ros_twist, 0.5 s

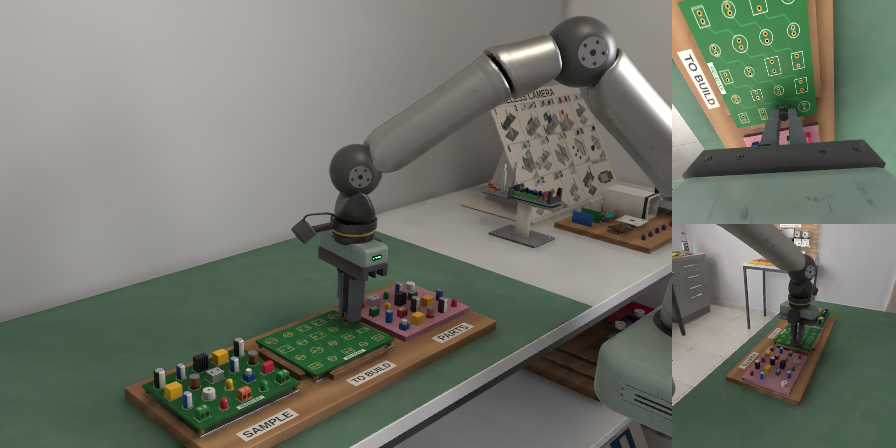R 415 450 904, 0 0 -100, 99 -12 0, 12. Camera -306 1200 1397, 67 -67 -32, -70 -72 3

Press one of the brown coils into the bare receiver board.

twist: {linear: {x: 0.000, y: 0.000, z: -0.012}, angular: {x: 0.00, y: 0.00, z: 0.00}}
gripper: {position: 0.000}
